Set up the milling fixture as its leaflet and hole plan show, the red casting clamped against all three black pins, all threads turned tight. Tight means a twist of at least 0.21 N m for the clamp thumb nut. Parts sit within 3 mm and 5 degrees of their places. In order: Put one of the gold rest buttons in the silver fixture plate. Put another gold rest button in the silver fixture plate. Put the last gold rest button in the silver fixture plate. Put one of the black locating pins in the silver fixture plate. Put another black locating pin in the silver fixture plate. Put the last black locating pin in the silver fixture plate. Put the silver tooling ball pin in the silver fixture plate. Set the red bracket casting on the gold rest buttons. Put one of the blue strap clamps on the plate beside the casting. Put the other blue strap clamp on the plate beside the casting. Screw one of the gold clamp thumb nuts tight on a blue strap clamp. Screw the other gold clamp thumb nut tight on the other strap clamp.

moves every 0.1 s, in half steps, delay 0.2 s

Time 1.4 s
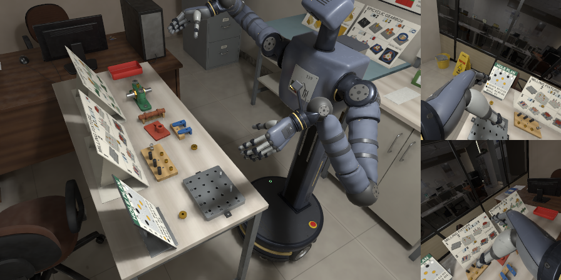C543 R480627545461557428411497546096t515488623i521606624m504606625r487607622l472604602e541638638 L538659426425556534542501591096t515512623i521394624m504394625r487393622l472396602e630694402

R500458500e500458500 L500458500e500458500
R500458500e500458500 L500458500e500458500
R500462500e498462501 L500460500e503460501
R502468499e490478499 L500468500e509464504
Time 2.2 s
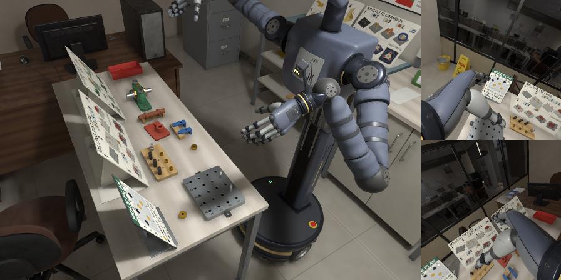C543 R480612545461557427411497546096t515488623i521606624m504606625r487607622l472604602e539623638 L538644426425556534542501591096t515512623i521394624m504394625r487393622l472396602e631677402

hold
hold
B500500502
B500500513
B500500531
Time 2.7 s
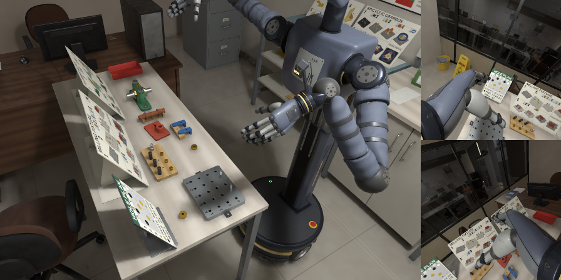C543 R480612545461557428411497546096t515488623i521606624m504606625r487607622l472604602e539623638 L538644426425556534542501591096t515512623i521394624m504394625r487393622l472396602e631677402

R501500494 L502500496 B500500547
B500500557
L504500495 B500500560
B500500556
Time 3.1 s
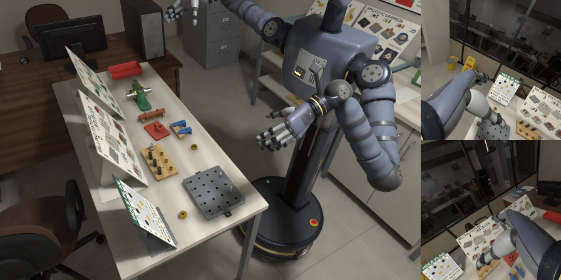C543 R479612530469557424407497536096t515488623i521606624m504606625r487607622l472604602e531622631 L549644417422556526532501595096t515512623i521394624m504394625r487393622l472396602e641677403

B500500545
B500500528
hold
R499500506 L498500504
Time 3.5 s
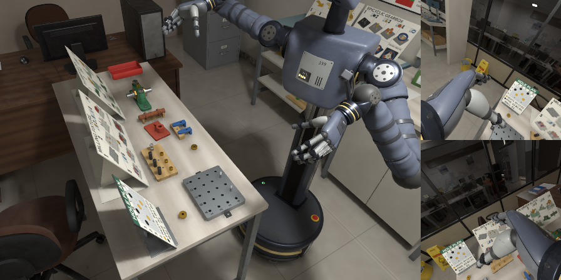C543 R481612507481557420402497521096t515488623i521606624m504606625r487607622l472604602e516622614 L568644406418556513517501599096t515512623i521394624m504394625r487393622l472396602e662677407

hold
R498500501
hold
hold
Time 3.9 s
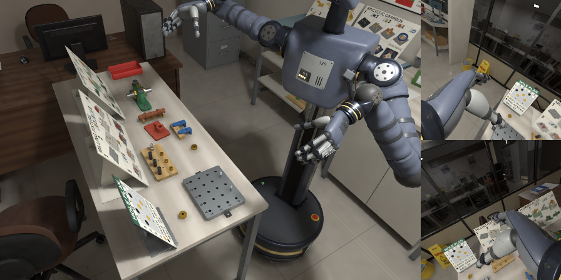C543 R481612507481557420402497521096t515488623i521606624m504606625r487607622l472604602e514623611 L569644406418556513516501599096t515512623i521394624m504394625r487393622l472396602e664677408

hold
hold
hold
hold
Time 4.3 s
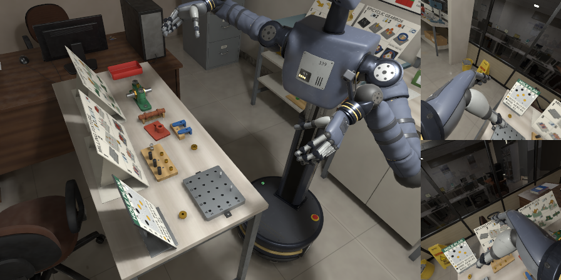C543 R481612506481557420402497521096t515488623i521606624m504606625r487607622l472604602e514623612 L569644406418556513516501599096t515512623i521394624m504394625r487393622l472396602e664677408

Ri501500500r500487501l500497502
Ri502500500m501500500r500460494l502476507
Ri502500500m502500500r502439468l506444494
Rm502500500r503450451l507439465
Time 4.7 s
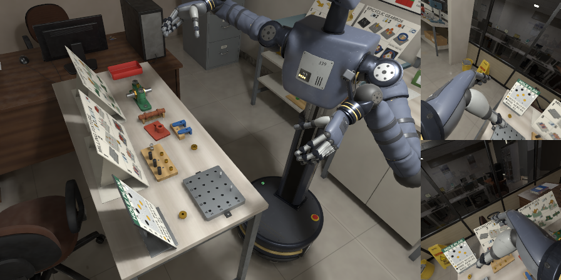C543 R481612506481557420402497521096t515488623i522605624m504606625r487598622l472602604e514623612 L569644406418556513516501599096t515512623i521394624m504394625r487393622l472396602e664677408

Rr502476453l504463454
Rr501496474l501491465
Rr500500491l500500488
Rt500501501i501497501m500498500r500500498l501501495
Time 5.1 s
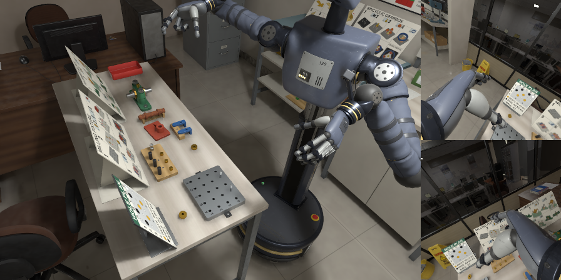C543 R481612506481557420402497521096t515488623i523606624m506606625r490540571l478538568e514623612 L569644406418556513516501599096t515512623i521394624m504394625r487393622l472396602e664677408

R500508496502496499500t500510501i500487501m500490500
R497522492506492498500t500512501i500485501m500488500
R491542487511484498500t500515501i500489500m500488500e457578463
R487558480515478498500t500513500i500490500m500488500e447616443
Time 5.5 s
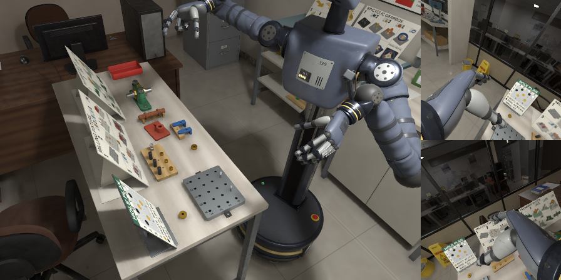C543 R481613506483558420402497519089t515494624i523596626m506600625r490540566l479539560e514624611 L569644406418556513516501599096t515512623i521394624m504394625r487393622l472396602e664677408

R484576472518474498500t500513500i500489500m500488500e465602449
R484586468523470499500t500513500i500489500m500488500e485568469
R486592466524466501500t500512500i500489500m500488500e496546483
R488594467524464501500t500510500i500488500m500488500
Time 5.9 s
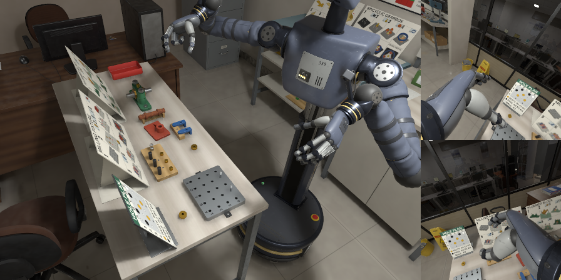C543 R479628501498567426400497501058t515510624i523582626m506585625r490540566l479539560e505643602 L568644406418556513516501599096t515512623i521394624m504394625r487393622l472396602e664677408

R487596465524464504500t500509500i500494500m500489500
R485598465525466505500t500502500i500495500m500495500
R485598465523466507500t500503500m500497500
R486596464523466509500i500497499m500498499
